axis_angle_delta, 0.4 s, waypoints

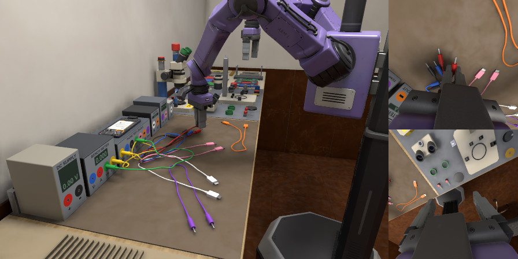R 447 -142 260, 0 0 -100, 0 -100 0, 94. L 466 262 51, -2 -4 -100, -91 42 0, 10. Base. Camera -35 1086 412, 50 -78 -37, -84 -54 0

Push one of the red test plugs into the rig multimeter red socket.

right position: 0.0 0.0 0.1; rotation: 0.22 -0.96 -0.19 0.1
left position: -0.7 10.3 4.0; rotation: -0.01 0.01 1.00 32.5; gripper: 0.0
base: 0.0 0.0 0.0
